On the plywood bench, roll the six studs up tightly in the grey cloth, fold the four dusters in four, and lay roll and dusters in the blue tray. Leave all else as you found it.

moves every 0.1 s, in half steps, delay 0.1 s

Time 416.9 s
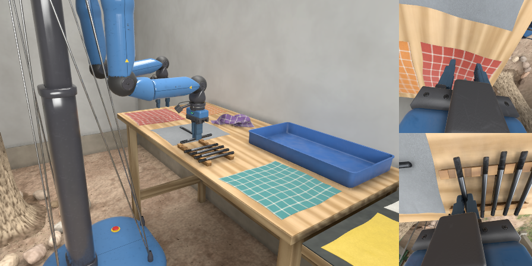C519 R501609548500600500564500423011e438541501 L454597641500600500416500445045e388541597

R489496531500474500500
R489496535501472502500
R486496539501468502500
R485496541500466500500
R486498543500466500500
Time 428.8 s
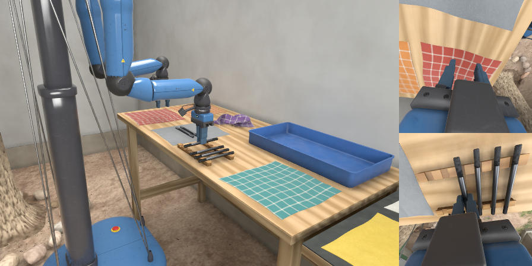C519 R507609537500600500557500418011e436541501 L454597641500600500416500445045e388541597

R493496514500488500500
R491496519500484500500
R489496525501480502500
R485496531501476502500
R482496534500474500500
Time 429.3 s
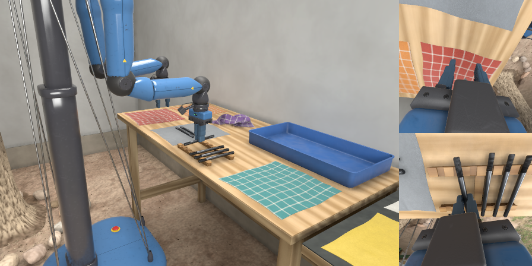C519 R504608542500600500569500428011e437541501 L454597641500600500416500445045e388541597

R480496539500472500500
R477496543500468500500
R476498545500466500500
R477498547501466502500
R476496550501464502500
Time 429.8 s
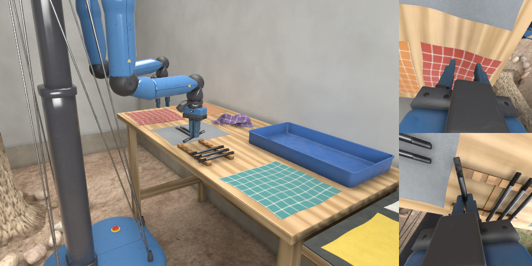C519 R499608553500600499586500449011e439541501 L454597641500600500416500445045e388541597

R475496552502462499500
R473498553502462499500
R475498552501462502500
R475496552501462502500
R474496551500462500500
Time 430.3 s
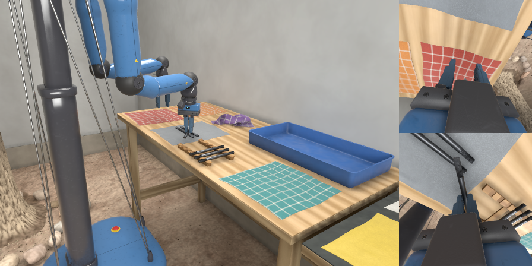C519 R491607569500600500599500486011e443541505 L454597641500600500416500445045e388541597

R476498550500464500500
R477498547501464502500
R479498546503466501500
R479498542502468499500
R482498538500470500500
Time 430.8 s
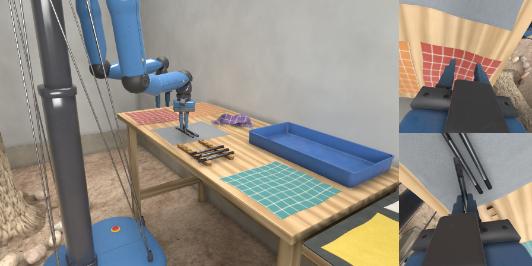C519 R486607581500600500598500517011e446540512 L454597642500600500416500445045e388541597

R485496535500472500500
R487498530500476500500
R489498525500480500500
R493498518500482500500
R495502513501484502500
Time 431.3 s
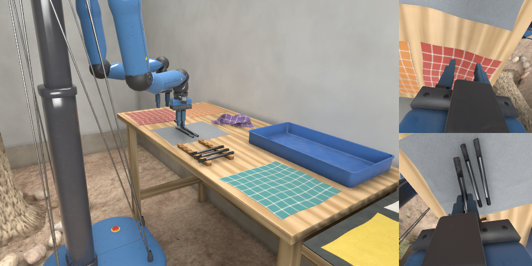C519 R481607590500600500590500543011e448540518 L454597642500600500416500445045e388541597

R496508511501488502500
R498514510502490499500
R497520508502490499500
R498520505500492500500
R499518503500494500500
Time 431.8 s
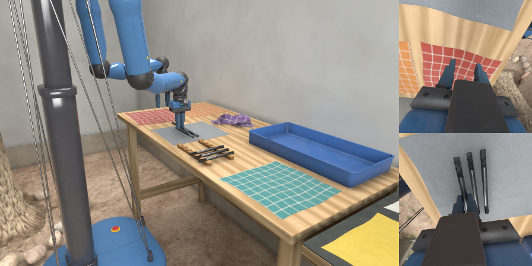C519 R480611593500600500585500553011e449539521 L454597641500600500416500445045e388541597

R499516503
R498512501
R500510500
R500512500
R500510500
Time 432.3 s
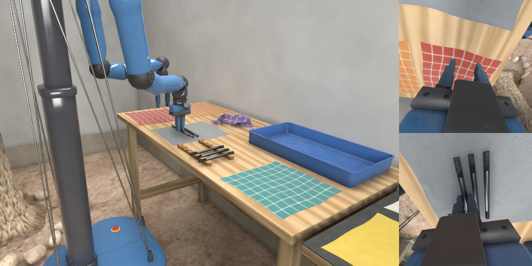C519 R480615594500600500584500555011e449539522 L454597641500600500416500445045e388541597

R500510500
R500508500
R499506498
R499506498
hold
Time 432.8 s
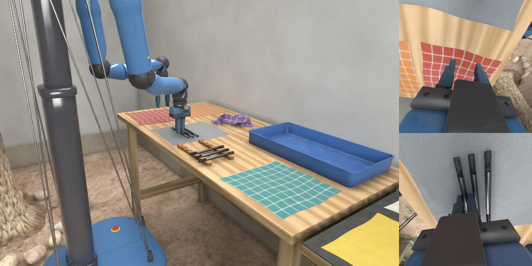C519 R480618594500600500584500555011e450539522 L454597642500600500416500445045e388541597

R500500500
hold
hold
hold
R500500500500500500510
R500500500500500500503
R500500500500500500504
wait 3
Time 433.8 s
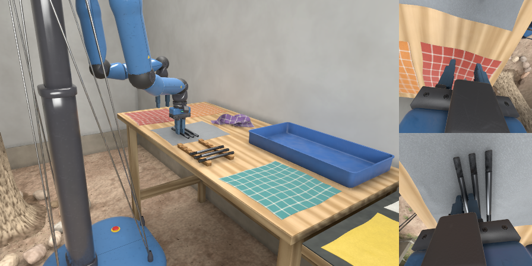C519 R480619594500600500584500555015e450539523 L454597641500600500416500445045e388541597

hold
R500498500
R500492500
R499486498
R499482498
R500480500
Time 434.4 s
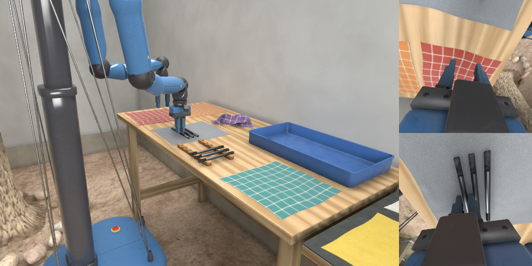C519 R480616593500600500584500555015e450539522 L454597642500600500416500445045e388541597

R500480500
R498482501
R500486500
R503490497500502500500
R505492491500506500500
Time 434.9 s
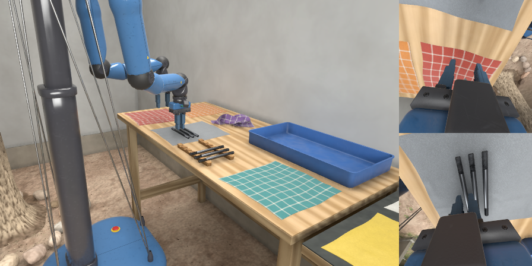C519 R480612593500600500584500554015e449539521 L454597642500600500416500445045e388541597

R507494486500510500500
R511494480500514500500
R515494474500516500500
R517494469500520500503
R520496465500524500500
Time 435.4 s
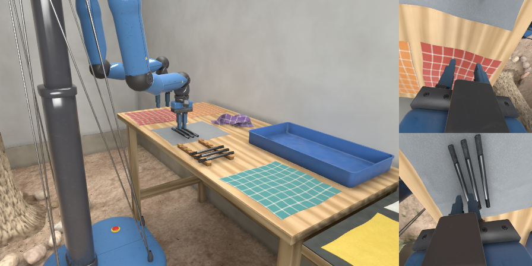C519 R483610588500600501590500544015e448540518 L454597641500600500416500445045e388541597

R522496460500526500500
R523494457498528501500
R524496455497530499500
R527496453499534498500
R528496449500536500500
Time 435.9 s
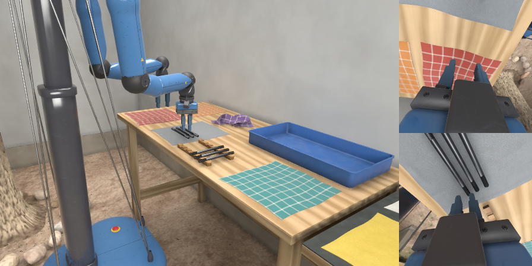C519 R489609578500600500598500521018e446541511 L454597641500600500416500445045e388541597

R530494448500536500500
R530496448500536500504
R529498446499536498500
R529498446497536499505
R530496448498536501500
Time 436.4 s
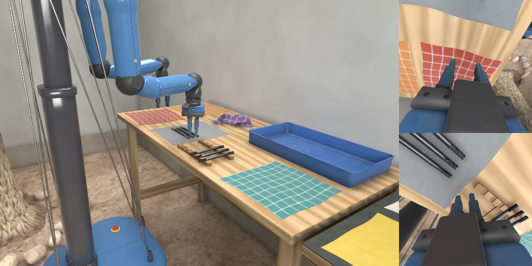C519 R497608563500600501599500486018e443541505 L454597641500600500416500445045e388541597

R530496448500536500506
R527498447499536498500
R526498449499536498500
R525496452500534500500
R524498455498532501500
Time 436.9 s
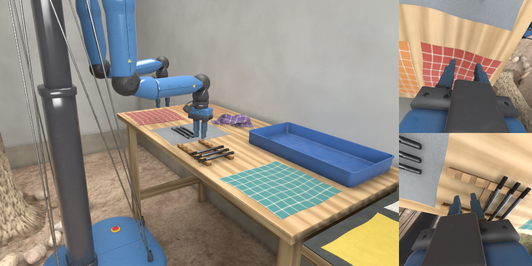C519 R506607548500600501587500450024e440541503 L454597641500600500416500445045e388541597

R523498457497530499500
R521498463499528498503
R516498467500526500500
R513498470500522500500
R511498475500520500500
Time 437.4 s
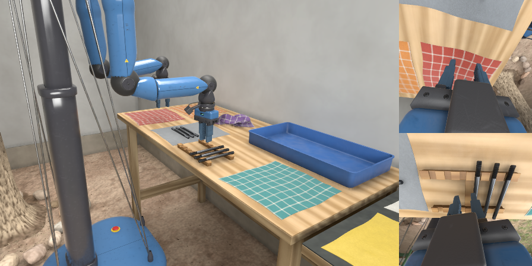C519 R511607537500600500570501428027e439541503 L454597641500600500416500445045e388541597

R509500481498516501500
R505500487497512499500
R502502490499510498500
R500506491500508500500
R499508494500508500500
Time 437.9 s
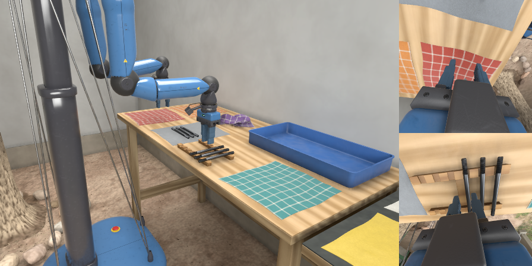C519 R513607532500600500560500420027e439541503 L454597642500600500416500445045e388541597

R498512495500506500500
R498514495500506500500
R498514496
R499512498500502500500
R499512498
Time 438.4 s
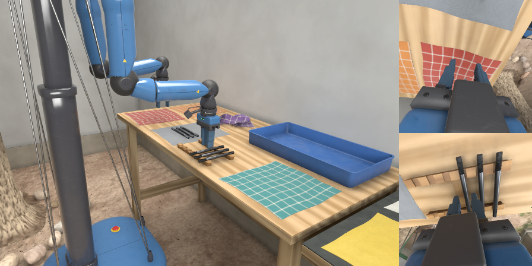C519 R512611531500600500556500417027e439541503 L454597641500600500416500445045e388541597

R502512499
R500512500
R500512500
R500512500
R500508500
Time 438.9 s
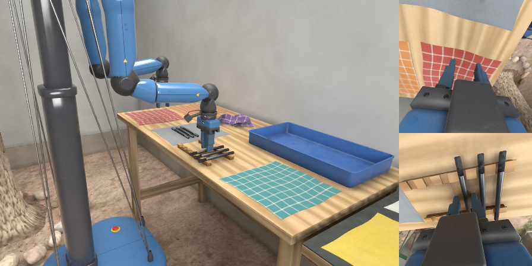C519 R513614531500600500555500417027e439541503 L454597641500600500416500445045e388541597

R500506500
R498506501
hold
R499500498
hold
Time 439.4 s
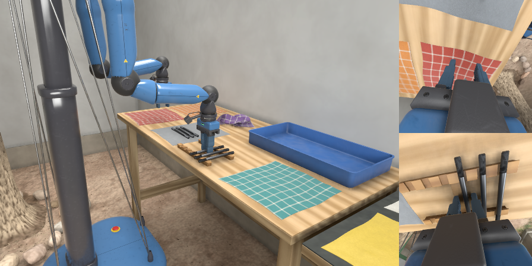C519 R512616531500600500555500417027e440541503 L454597641500600500416500445045e388541597

hold
R500498500500500500473
hold
hold
hold
hold
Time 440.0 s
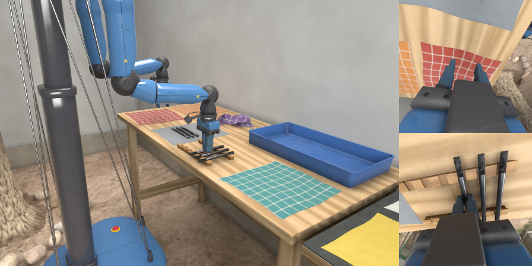C519 R513615531500600500555500417012e439541503 L454597641500600500416500445045e388541597

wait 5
R500492500
R500484500
R500478500
R500474500500498500500
R500478500500496500500
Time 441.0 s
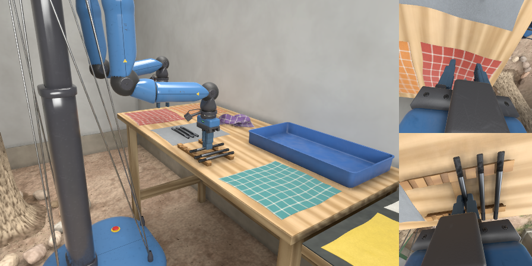C519 R513612531500600500556500417011e439541503 L454597641500600500416500445045e388541597

R501482502500496500500
R497488503500494500500
R495494509500492500500
R491496515500488500500
R487496521500484500500
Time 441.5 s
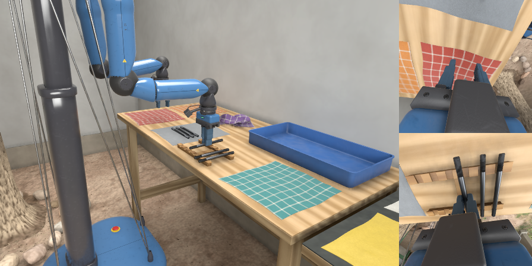C519 R512609532500600500561500420011e438541502 L454597641500600500416500445045e388541597

R481496526500480500500
R479496531500478500500
R475496537500474500500
R473498543502470499500
R470498546503468501500
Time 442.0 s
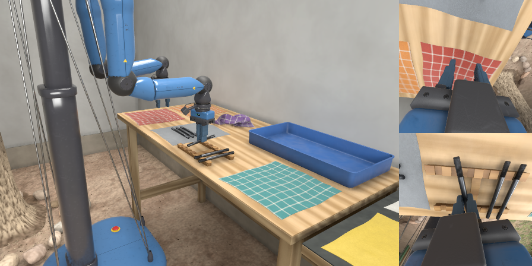C519 R506608541500600499576499436011e437541501 L454597641500600500416500445045e388541597

R467496549501468502500
R466496552500466500500
R466498552500464500500
R465498555501462502500
R464496557501462502500
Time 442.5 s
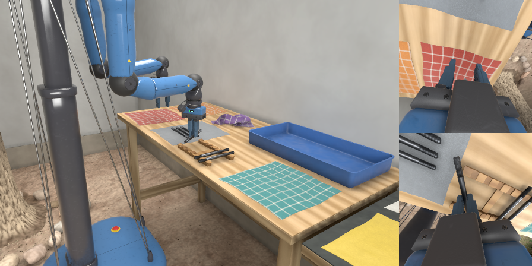C519 R497608555500600499593500464011e438541501 L454597641500600500416500445045e388541597

R464496557502462499500
R463498555502462499500
R464498553501462502500
R466498552501462502500
R468498551501464502500
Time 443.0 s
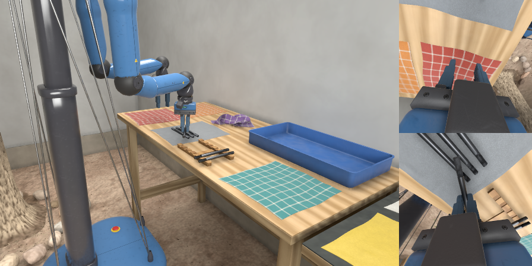C519 R487607571500600500600500500011e442541504 L454597641500600500416500445045e388541597

R469498549500466500500
R471496543500468500500
R474496540501470502500
R478498534501474502500
R481498530502476499500
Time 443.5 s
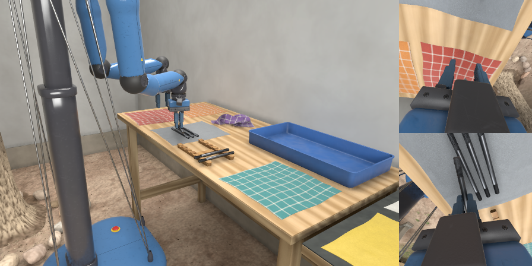C519 R479607583500600500595501531011e445541511 L454597642500600500416500445045e388541597

R484498524502478499500
R488500516500482500500
R491504515500486500500
R496508511500488500500
R497514508500488500500
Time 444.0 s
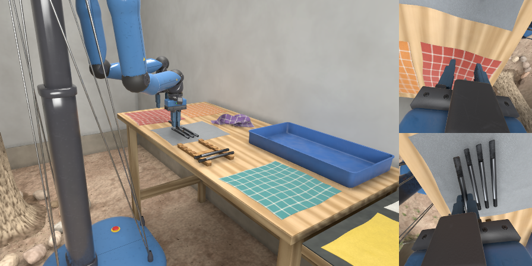C519 R476607588500600500588500547011e446540515 L454597641500600500416500445045e388541597

R497518508500488500500
R499520507500492500500
R500518504500496500500
R499514503
R500512500
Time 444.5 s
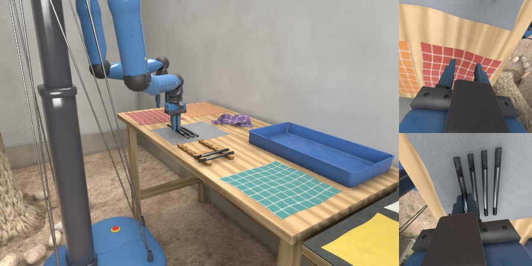C519 R475613590500600499584500554011e447540517 L454597642500600500416500445045e388541597

R500512500
R499512498
R500510500
R500510500
R500508500
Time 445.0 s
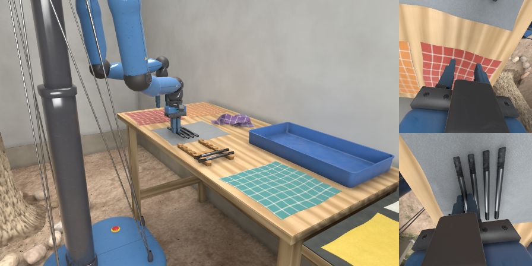C519 R475617590500600500584500554011e447540518 L454597641500600500416500445045e388541597

R500506500
R500506500
hold
R500500500
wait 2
R499502498500500500510
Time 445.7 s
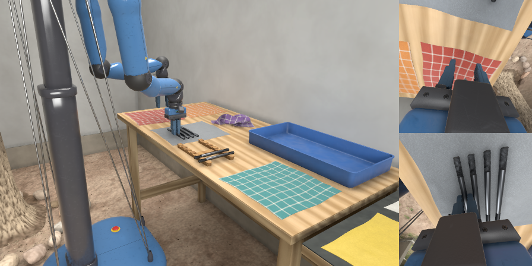C519 R475618590500600500584500554011e447540518 L454597641500600500416500445045e388541597

R499502498500500500504
hold
hold
R500500500
hold
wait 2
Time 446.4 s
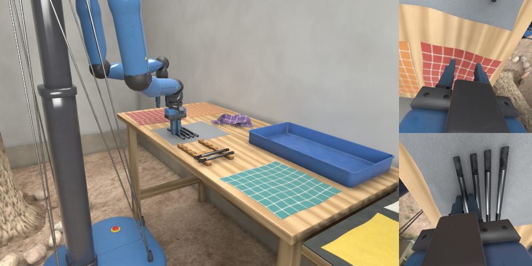C519 R475619590500600500584500554015e447540518 L454597641500600500416500445045e388541597

R500496500
R500492500
R500486500
R500480500
R499478498
R499482498
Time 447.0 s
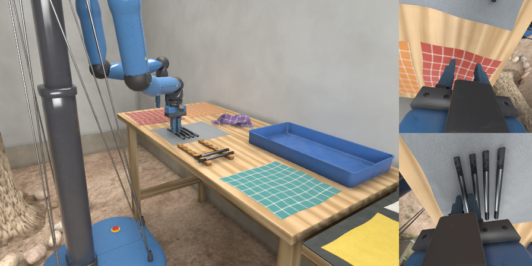C519 R475615590500600500584500554015e447540518 L454597641500600500416500445045e388541597

R501490502500498500508
R504496505
R510498507500500500528
R515500509
R518500512500500500540
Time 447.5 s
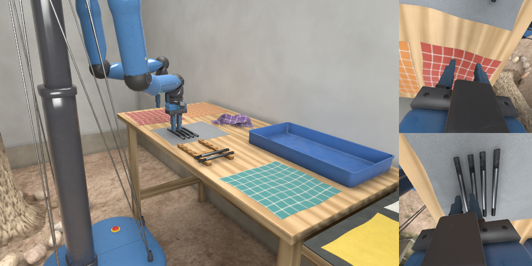C519 R476613591500600500583500555027e447540518 L454597641500600500416500445045e388541597

R521500513
R520500511500500500530
R518500512
R514500511500500500513
R510502507
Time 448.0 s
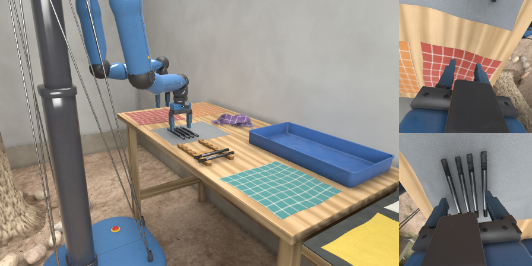C519 R481613594500600500584500555085e450539523 L454597641500600500416500445045e388541597

R506502504
R503504503
R501504502
R500504500
R499504498
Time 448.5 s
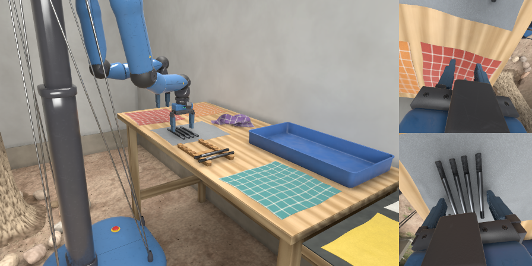C519 R483614596500600500584500555094e451538525 L454597641500600500416500445045e388541597

hold
hold
hold
R500504500
R500508500
R499510498
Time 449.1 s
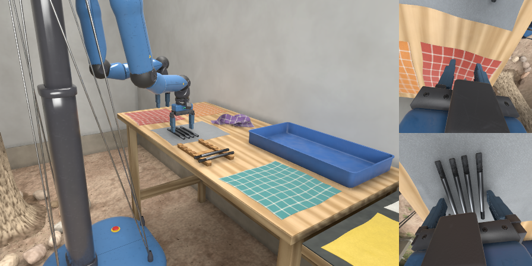C519 R483615595500600500583500555094e451538525 L454597641500600500416500445045e388541597

R499512498
R499512498
R498508501
hold
R500500500
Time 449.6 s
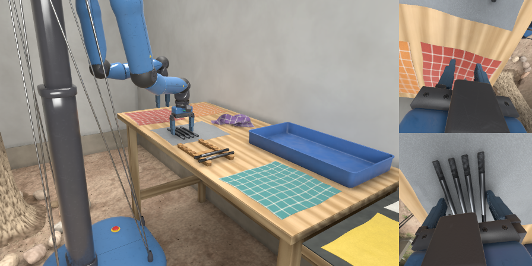C519 R483618595500600500584500555094e451538525 L454597641500600500416500445045e388541597

hold
hold
R500500500500500500497
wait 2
R500498500500500500496
R500498500500500500492
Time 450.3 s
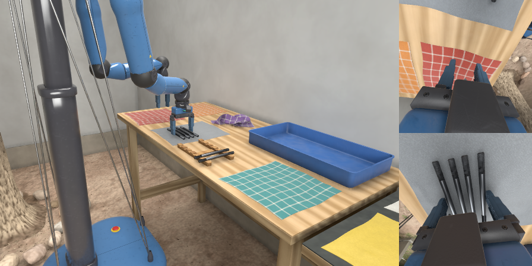C519 R483618595500600500583500555087e451538525 L454597641500600500416500445045e388541597

hold
R500500500500500500495
hold
hold
R500500500500500500496
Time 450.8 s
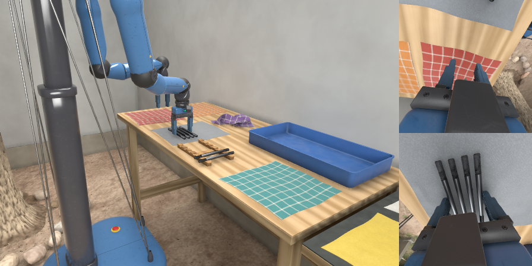C519 R483618595500600500583500555078e451538525 L454597641500600500416500445045e388541597

hold
R500500500500500500497
hold
R500498500500500500497
hold
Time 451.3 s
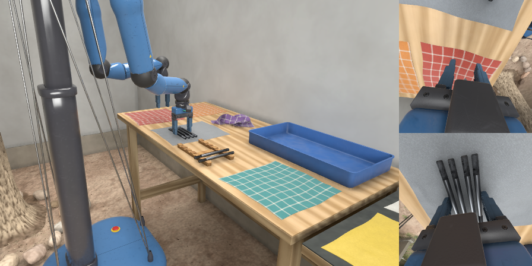C519 R483618595500600500583500555068e451538526 L454597641500600500416500445045e388541597

hold
hold
hold
hold
R499500498500500500495
hold
